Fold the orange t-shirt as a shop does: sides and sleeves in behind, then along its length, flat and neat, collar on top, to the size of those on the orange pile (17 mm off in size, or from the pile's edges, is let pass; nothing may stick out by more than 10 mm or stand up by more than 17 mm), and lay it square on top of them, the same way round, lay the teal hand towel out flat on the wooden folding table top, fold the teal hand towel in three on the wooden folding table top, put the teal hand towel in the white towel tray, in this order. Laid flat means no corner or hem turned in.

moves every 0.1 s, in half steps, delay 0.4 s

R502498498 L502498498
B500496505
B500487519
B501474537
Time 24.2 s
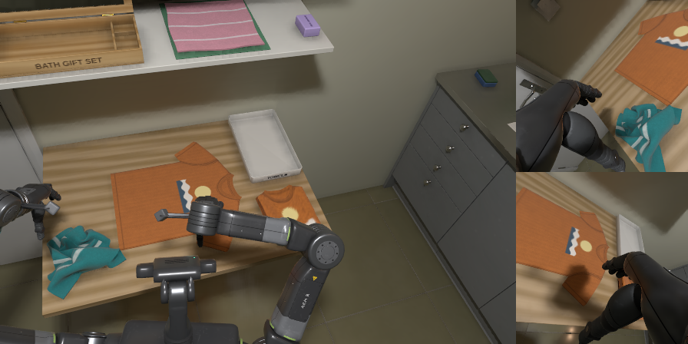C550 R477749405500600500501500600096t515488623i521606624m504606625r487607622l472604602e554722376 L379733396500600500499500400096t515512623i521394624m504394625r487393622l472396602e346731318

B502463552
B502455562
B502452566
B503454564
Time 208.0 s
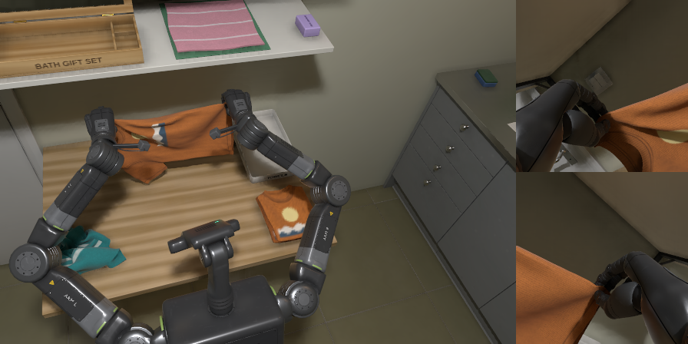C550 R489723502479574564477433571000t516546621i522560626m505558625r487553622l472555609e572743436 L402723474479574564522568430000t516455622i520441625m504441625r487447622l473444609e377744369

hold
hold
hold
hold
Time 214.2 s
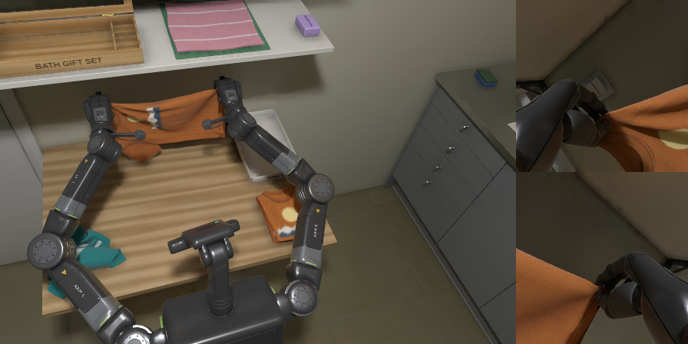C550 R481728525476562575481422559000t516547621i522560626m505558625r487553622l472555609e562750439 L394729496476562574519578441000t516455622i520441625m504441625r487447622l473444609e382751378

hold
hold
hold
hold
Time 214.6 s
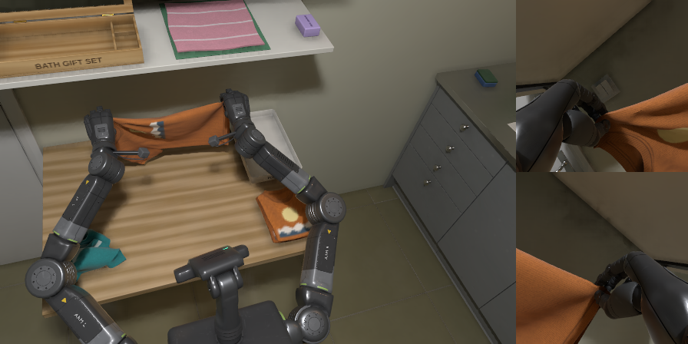C550 R488725505476561576481421558000t516547621i522560626m505558625r487553622l472555609e568750422 L400725476475561575519579442000t516455622i520441625m504441625r487447622l473444609e388751361

hold
hold
hold
hold
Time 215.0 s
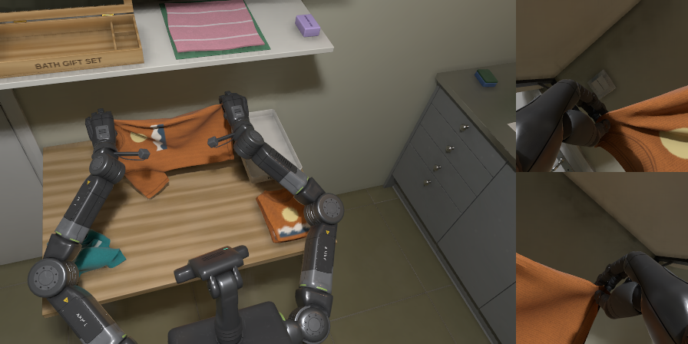C550 R487729508476562574480422559000t516547621i522560626m505558625r487553622l472555609e567751422 L399729479476562574519578441000t516455622i520441625m504441625r487447622l473444609e388751361

R502498498
hold
R501496496 L501496496
hold
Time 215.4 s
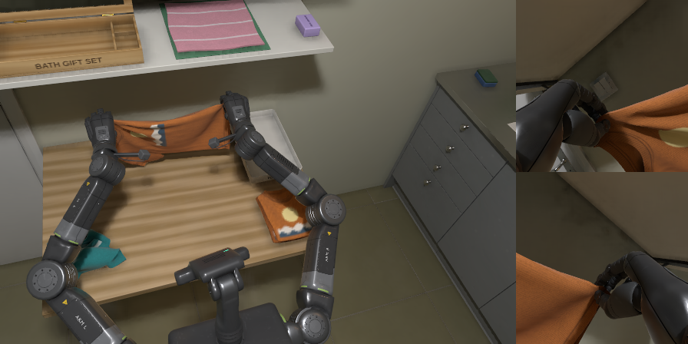C550 R487727506476562575481421559000t516547621i522560626m505558625r487553622l472555609e568750422 L400727478476562575519579441000t516455622i520441625m504441625r487447622l473444609e388751361

hold
hold
hold
hold
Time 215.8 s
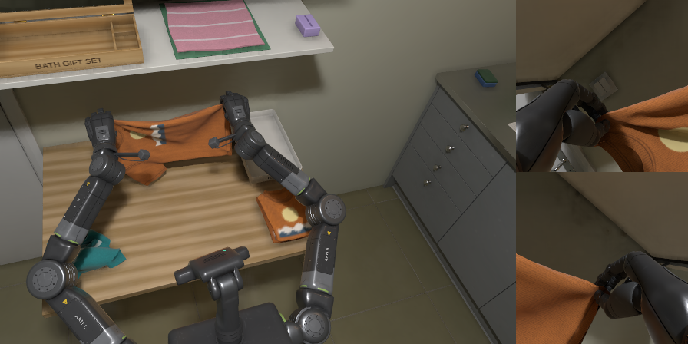C550 R487727506476562575481421559000t516547621i522560626m505558625r487553622l472555609e568750422 L400727478476562575519579441000t516455622i520441625m504441625r487447622l473444609e388751361

hold
hold
hold
hold
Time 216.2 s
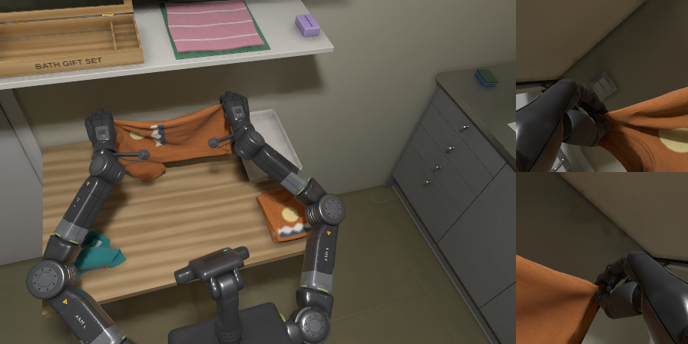C550 R487728506476562575481421559000t516547621i522560626m505558625r487553622l472555609e568750422 L399728478476562575519579441000t516455622i520441625m504441625r487447622l473444609e388751361

hold
hold
hold
hold
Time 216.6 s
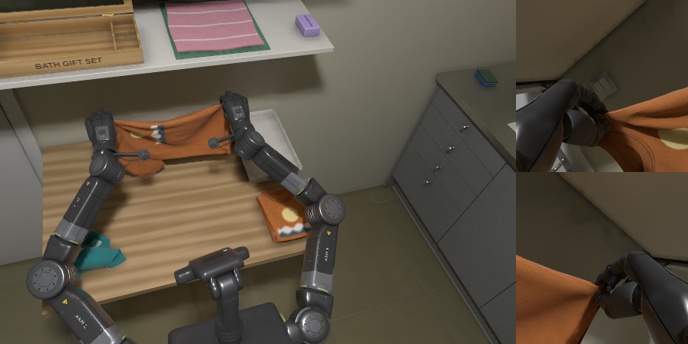C550 R487728506476562575481421559000t516547621i522560626m505558625r487553622l472555609e568750422 L399728478476562575519579441000t516455622i520441625m504441625r487447622l473444609e388751361

hold
hold
hold
hold
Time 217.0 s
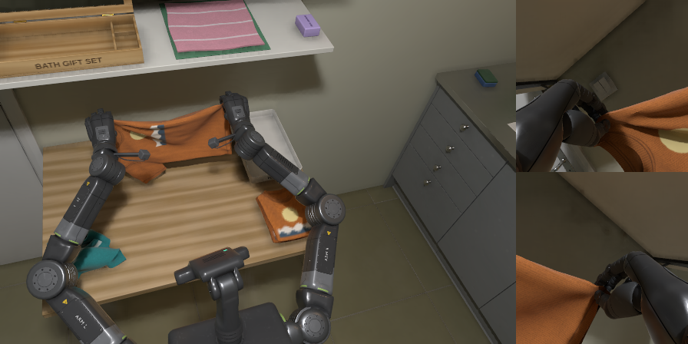C550 R487728506476562575481421559000t516547621i522560626m505558625r487553622l472555609e568750422 L399728478476562575519579441000t516455622i520441625m504441625r487447622l473444609e388751361

hold
hold
hold
hold
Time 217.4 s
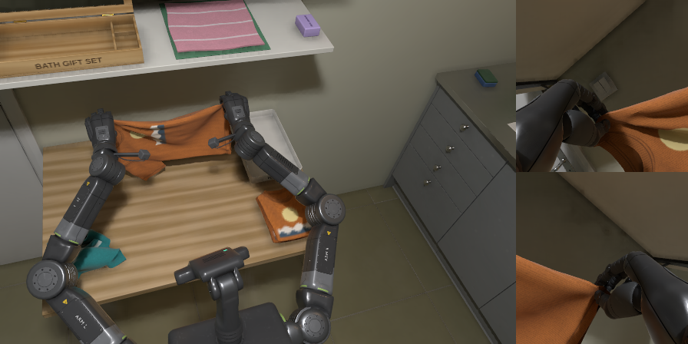C550 R487728506476562575481421559000t516547621i522560626m505558625r487553622l472555609e568750422 L399728478476562575519579441000t516455622i520441625m504441625r487447622l473444609e388751361

hold
hold
hold
hold
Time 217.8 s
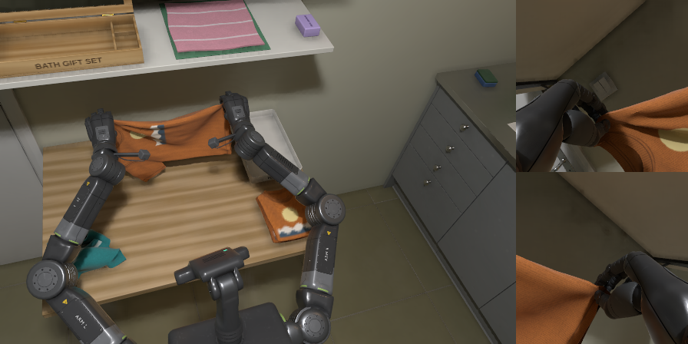C550 R487728506476562575481421559000t516547621i522560626m505558625r487553622l472555609e568750422 L399728478476562575519579441000t516455622i520441625m504441625r487447622l473444609e388751361

hold
hold
R506504490498500498500 L506504490498500500500
R511510483496500499500 L509510484496500499500
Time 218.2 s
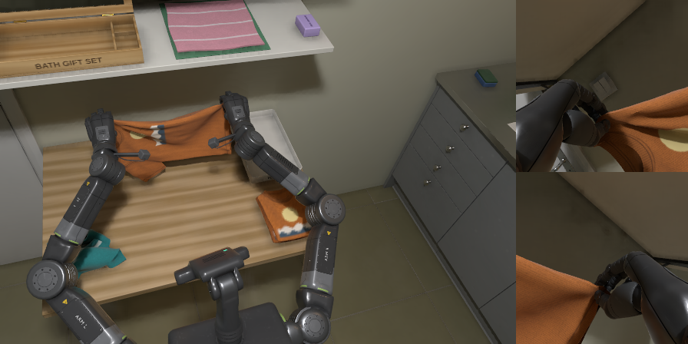C550 R487728506476562575481421559000t516547621i522560626m505558625r487553622l472555609e568750422 L399728478476562575519579441000t516455622i520441625m504441625r487447622l473444609e388751361

R514516479494500499500 L513516477493500497500
R515518474494500499500 L515518474493500497500
R516522472493500497500 L516522472493500497500
R516524470491500498500 L514524470491500498500
R516526468491500498500 L516526468491500498500
R513528464489500496500 L515528466489502498500
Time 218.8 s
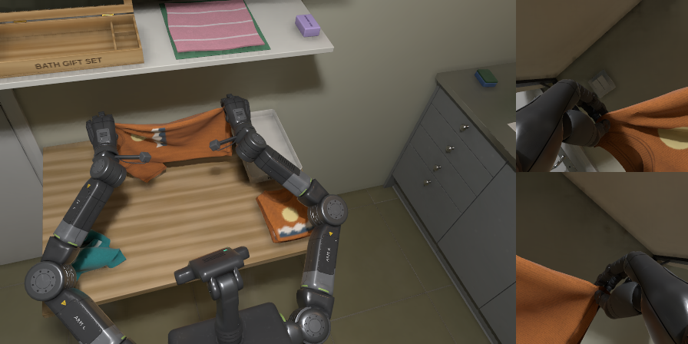C550 R488729504476563574480422560000t516547621i522560626m505558625r487553622l472555609e570751421 L400729476476563574520578440000t516455622i520441625m504441625r487447622l473444609e387751359

R514530462489500496500 L512530463491500496500
R512530461491500496500 L512530461491500496500
R512532461491500498500 L512532461491500496500e486504481
R512534461491500498500 L514532460489500498500
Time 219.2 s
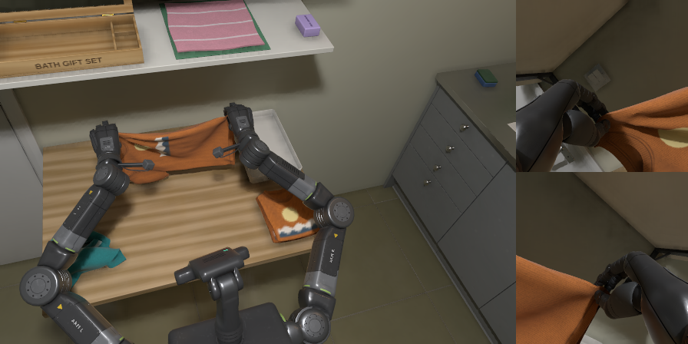C550 R491735499477567570479426564000t516547621i522560626m505558625r487553622l472555609e575752421 L404735470477568570521574436000t516455622i520441625m504441625r487447622l473444609e384753357

R514534460489500496500 L512532461489500498500
R512532461489500496500 L514532460489500498500
R512532463489500496500 L512534463491500496500
R512534463491500496500 L512534463491500496500
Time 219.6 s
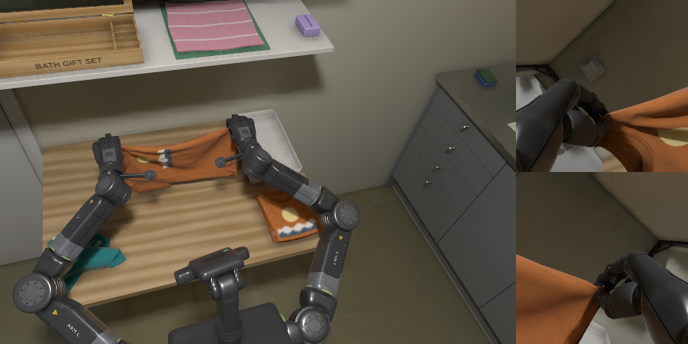C550 R494741491479572566478431569000t516546621i522560626m505558625r487553622l472555609e580754419 L406741463479572566523569431000t516455622i520441625m504441625r487447622l473444609e381754353

R513534464491500498500 L511532465491500496500
R511532465491500498500 L511530465491502498500
R511530467491500498500 L511530467491500498500
R509528467491500498500 L510528469491500498500e493502487
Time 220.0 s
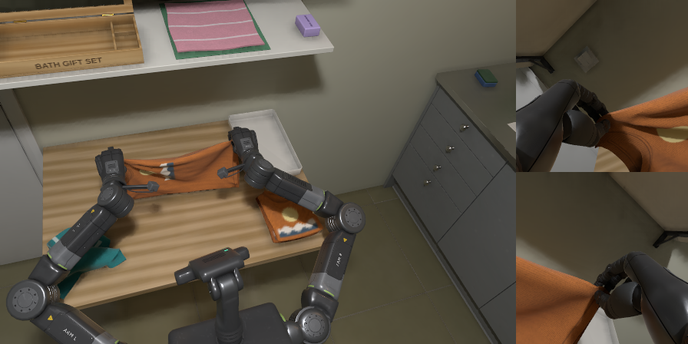C550 R496747485480576562477435573000t516546621i522560626m505558625r487553622l472555609e584755418 L408748456480576562523565428000t516455622i520441625m504441625r487447622l473444609e378756349

R508526472493500497500 L510526471491500498500
R509522474493500497500 L509522474494500499500
R507520476493500497500 L509522476494500499500
R506518480 L506518480496500499500
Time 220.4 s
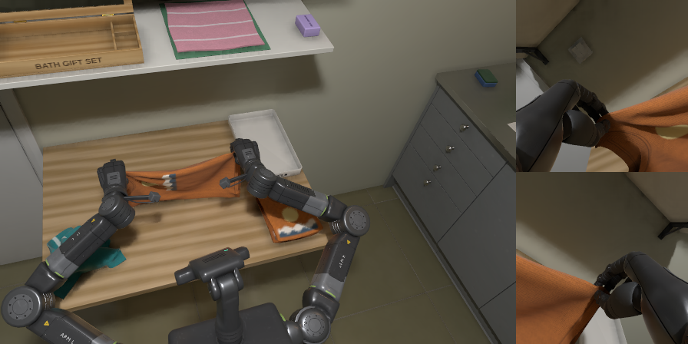C550 R499755477482580557475440576000t516546621i522560626m505558625r487553622l472555609e588757417 L411755449482580557525560424000t516455622i520441625m504441625r487447622l473444609e376758346

R503510487498500498500 L503510487
L501502494498500498500
hold
hold
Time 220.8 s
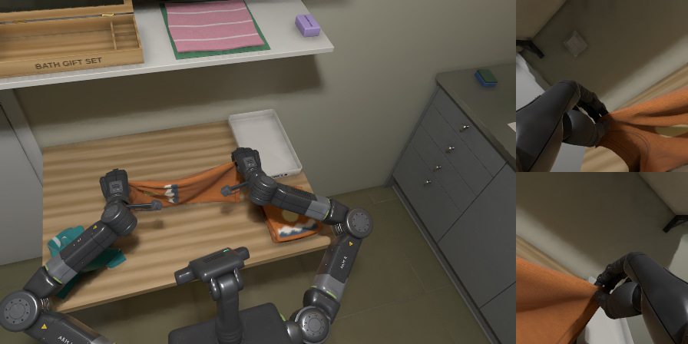C550 R500761472483583553475444579000t516546621i522560626m505558625r487553622l472555609e590758416 L412760444482583553525556421000t516455622i520441625m504441625r487447622l473444609e375758343

hold
hold
hold
R500498500 L500498500
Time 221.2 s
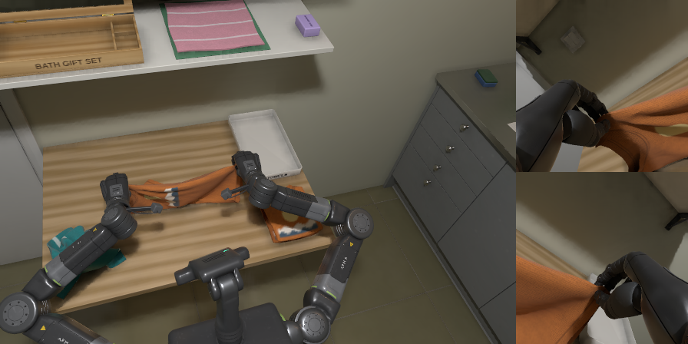C550 R500762471483584552474445580000t516546621i522560626m505558625r487553622l472555609e591759416 L413762442483584552526554420000t516455622i520441625m504441625r487447622l473444609e374759343

hold
hold
hold
hold
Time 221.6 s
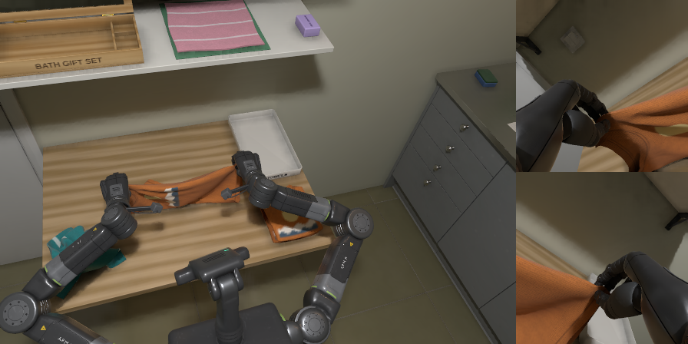C550 R500762471484584552474445580000t516546621i522560626m505558625r487553622l472555609e591759416 L413762442483584552526554420000t516455622i520441625m504441625r487447622l473444609e374759343

B499500500
B491500500
B477500500
B464500500
B459500500
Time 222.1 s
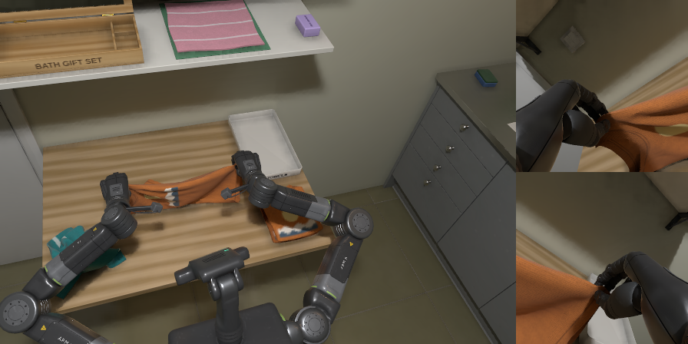C550 R500762471484584552474445580000t516546621i522560626m505558625r487553622l472555609e590759416 L413762443483584552526554420000t516455622i520441625m504441625r487447622l473444609e374759343

B465500500
L499504506500500500500 B481500500
hold
hold
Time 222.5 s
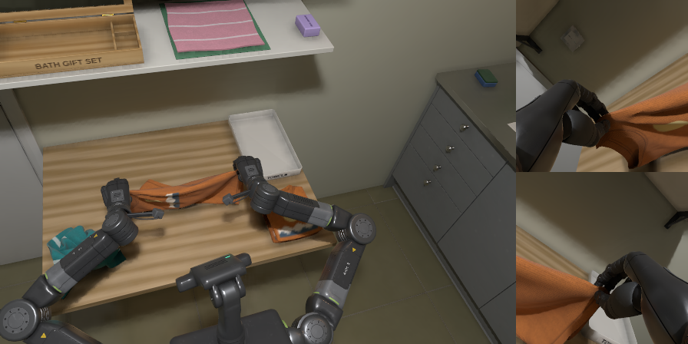C550 R503763464484584552474446580000t516546621i522560626m505558625r487553622l472555609e593759408 L415763435483584551526554420000t516455622i520441625m504441625r487447622l473444609e377759335

hold
hold
hold
hold
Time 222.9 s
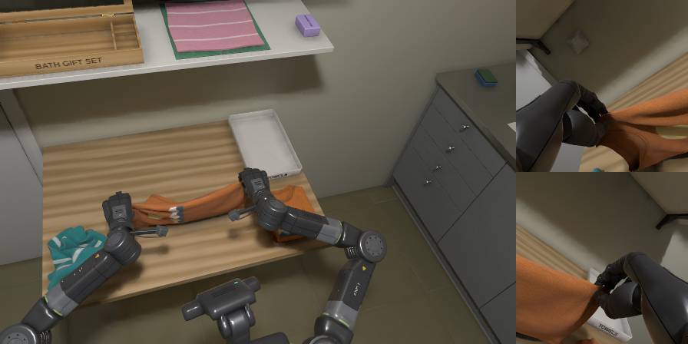C550 R506762453483584552474445580000t516546621i522560626m505558625r487553622l472555609e596759399 L419762425483584552526555420000t516455622i520441625m504441625r487447622l473444609e380759326

hold
hold
hold
L501496496
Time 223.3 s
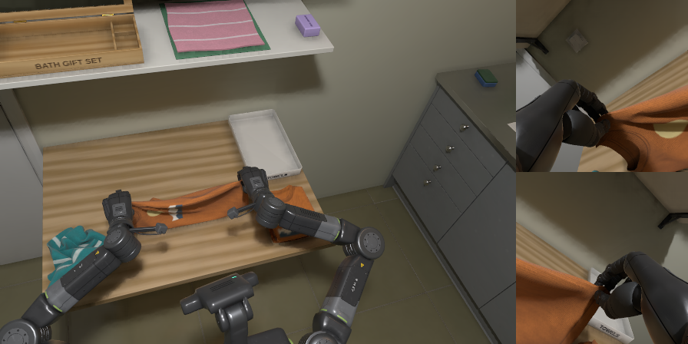C550 R506762454483584552474445580000t516546621i522560626m505558625r487553622l472555609e596759400 L418762426483584552526555420000t516455622i520441625m504441625r487447622l473444609e380759326

hold
L500498498
hold
hold
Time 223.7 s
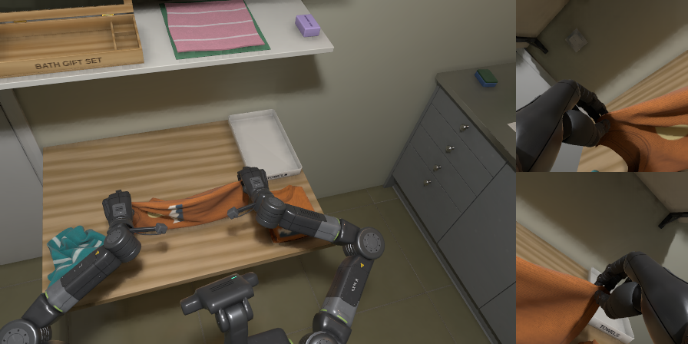C550 R506762455484584552474446580000t516546621i522560626m505558625r487553622l472555609e596759400 L418762426483584552526554420000t516455622i520441625m504441625r487447622l473444609e380759326

hold
hold
hold
hold
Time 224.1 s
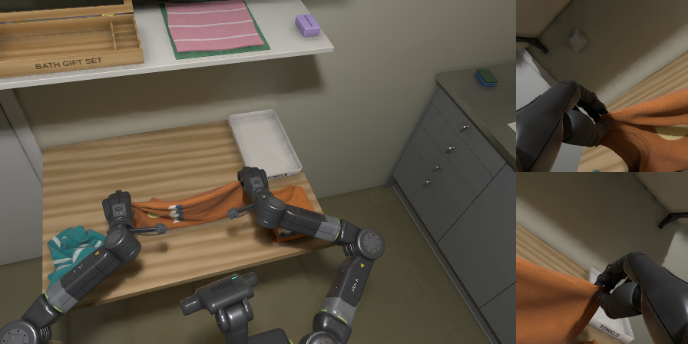C550 R506762454484584552474445580000t516546621i522560626m505558625r487553622l472555609e596759400 L418762426483584552526555420000t516455622i520441625m504441625r487447622l473444609e380759326

hold
hold
hold
hold
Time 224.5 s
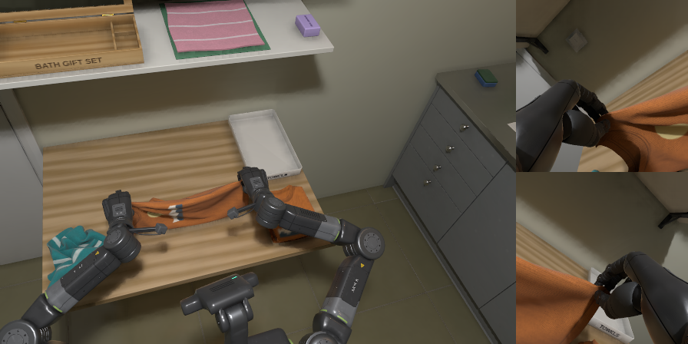C550 R506762454484584552474445580000t516546621i522560626m505558625r487553622l472555609e596759400 L418762426483584552526555420000t516455622i520441625m504441625r487447622l473444609e380759326

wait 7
R498484502 L500484502
R498470509502500502500 L499468506502500502500
R497456513504500501500 L497454513504500501500
R497452515507500503500 L495452515507500503500
